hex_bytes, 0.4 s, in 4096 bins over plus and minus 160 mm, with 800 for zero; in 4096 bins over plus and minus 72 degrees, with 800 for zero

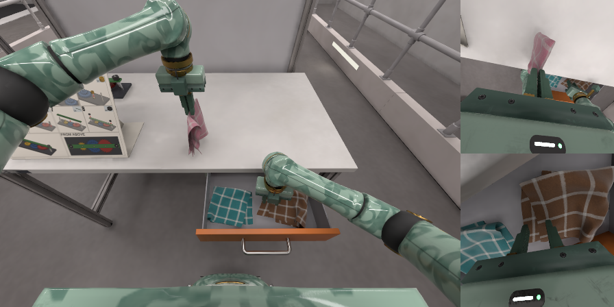R 147 588 242, 8 100 -2, 97 -8 -21, 34. L -120 315 409, 1 100 0, 100 -1 0, 4. Base. Head 0 52. Camera 1347, 0 79 62, 100 0 0

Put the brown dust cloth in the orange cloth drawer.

80A7FC834800800800B1E800800800800800800FFF800800800800800
